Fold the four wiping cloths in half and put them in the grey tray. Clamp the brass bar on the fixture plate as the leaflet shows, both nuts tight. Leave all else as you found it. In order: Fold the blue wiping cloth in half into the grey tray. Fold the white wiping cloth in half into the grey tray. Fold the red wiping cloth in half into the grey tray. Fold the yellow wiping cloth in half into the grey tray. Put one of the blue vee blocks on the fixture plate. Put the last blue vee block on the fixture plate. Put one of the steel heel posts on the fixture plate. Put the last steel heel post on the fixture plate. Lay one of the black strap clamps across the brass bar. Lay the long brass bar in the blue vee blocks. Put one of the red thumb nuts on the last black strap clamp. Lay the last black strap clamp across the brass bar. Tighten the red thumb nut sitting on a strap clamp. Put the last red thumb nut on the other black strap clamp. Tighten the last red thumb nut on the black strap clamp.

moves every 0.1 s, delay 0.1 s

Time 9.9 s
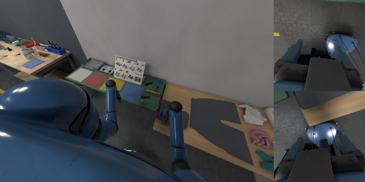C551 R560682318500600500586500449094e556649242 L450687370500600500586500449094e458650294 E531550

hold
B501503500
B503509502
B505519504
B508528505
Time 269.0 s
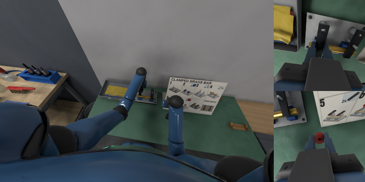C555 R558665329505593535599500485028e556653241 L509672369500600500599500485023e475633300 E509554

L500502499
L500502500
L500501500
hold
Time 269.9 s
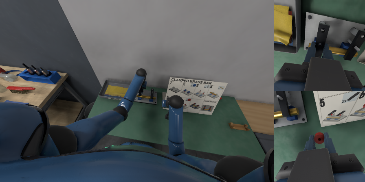C555 R558665329505593535599500485028e556653241 L509674369500600500599500485023e474634299 E509554

L500502500
L500503500
L500503500
L499503499
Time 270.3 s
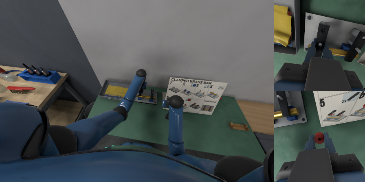C555 R558665329505593535599500485028e556653241 L509676369500600500599500485023e474634299 E509554

L499503499
L500503500
L500503500500500501500
L500502500
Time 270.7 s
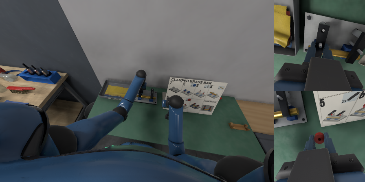C555 R558665329505593535599500485028e556653241 L509677369500600500599500485023e474634299 E509554

L500501500
L500502499
hold
hold
L499500499
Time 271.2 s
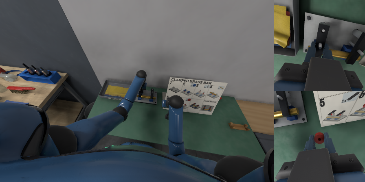C555 R558665329505593535599500485028e556653241 L509678370500600500599500485023e474634299 E509554

L499500499500500500519
L500500500
hold
hold
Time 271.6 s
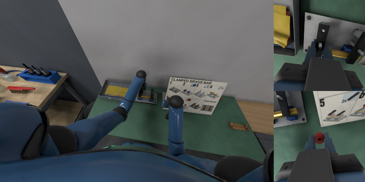C555 R558665329505593535599500485028e556653241 L509678369500600500599500485023e474634299 E509554

hold
L500499500
hold
hold
hold
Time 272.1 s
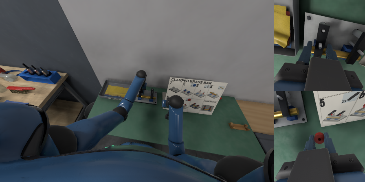C555 R558665329505593535599500485028e556653241 L509678369500600500599500485042e474634299 E509554

R500499500500498499500 L500497500
R500500500500495498500 L500494500
R500500500500492497500 L500489500501500500500
R500499499499489496500 L499486500502501500500
R499499499499486495500 L497485498503502500500
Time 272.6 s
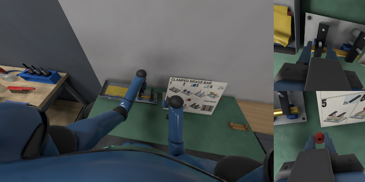C555 R558665329506593536600497493028e556653240 L509675369500600501599500485042e474634299 E509554

R498499501499484494500 L494485496503504500500
R496499501499484493500 L491488493503507500500
R495499501499484493500 L488492492504510501503
R494498502499483494500 L485494490505511501500
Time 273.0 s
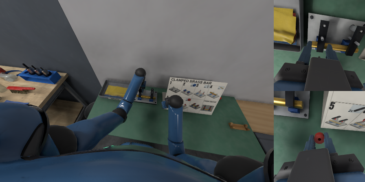C555 R557665329506593535598488515028e556653241 L507669368500600506598501479042e473636297 E509554

R494498502499483494500 L484495488505512501500
R494498502499483494500 L484496488505513502500
R494499501499483494500 L484497489505513502500
R494499501499483493500 L484497489505512501500
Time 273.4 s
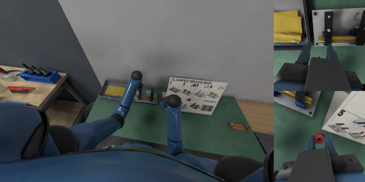C555 R555664330505593535589480540028e556653243 L500667363500599513592505461045e469641289 E509554

R494499502499483493500 L484496488505512501503
R493498502499483494500 L484496488505512502500
R493498502499483494500 L484496489505513502500
R493499503499483494500 L485496489505513502500
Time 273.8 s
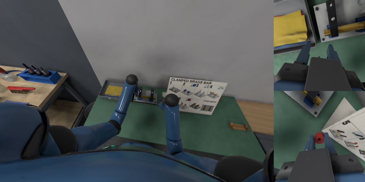C555 R552664331506593535573472562028e555652244 L493665358501598521583511445048e464646281 E509554

R493499503499483494500 L485497490504512502503
R491498504499483494500 L485498490503512502500
R489498506499483494500 L485499491503513503500
R488499508498483495500 L486499492503513504500
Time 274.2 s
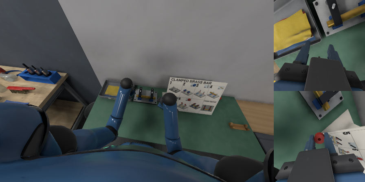C555 R548663333505594535551468579028e555652246 L486664354503596527570517431051e459649274 E509554

R488499509498483495500 L486500493502513504500
R487499508498483495500 L486500493502513504500
R487499508498483495500 L486499493502513504503
R487499508498483495500 L486499492502513505500
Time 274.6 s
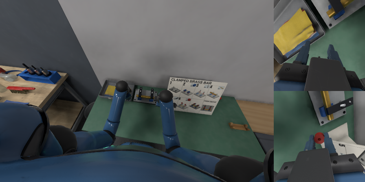C555 R543663336504594533526467591028e553651251 L480664350504595530554523419051e456651269 E509554

R487499508498483495500 L486500492503513505505
R488499508498483495500 L487500493503513504500
R488499509497483495500 L487500493502513504506
R487498509497483495500 L486500492502513504500
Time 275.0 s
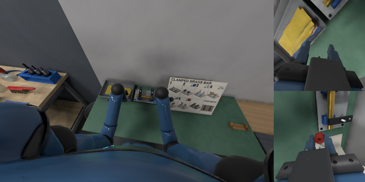C555 R537663340503595531499469595028e551650256 L474663347504594533535530411051e454652263 E509554

R487498509498483495500 L486500493502513505507
R487499508498483494500 L486499493502513505500
R487499508498483494500 L487499493502513504500
R488499508498483495500 L487500493502512504500
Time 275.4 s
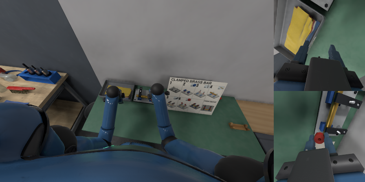C555 R532663344503596528472474592028e548648262 L468663344504594535514534407058e452653258 E509554

R488499509498483496500 L489500494502510504500
R488500511497483497500 L492500495502508503500
R488500513496483497500 L494500497501506502500
R488501515495483498500 L497500498
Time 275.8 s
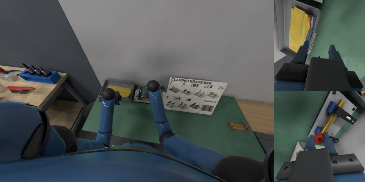C555 R526663348503597525447481582028e546646268 L463663341505593537497537407058e450653253 E509554

R489501515495483498500
R489501515495483498500
R489501515495482499500 L500499500
R489501515494482499500
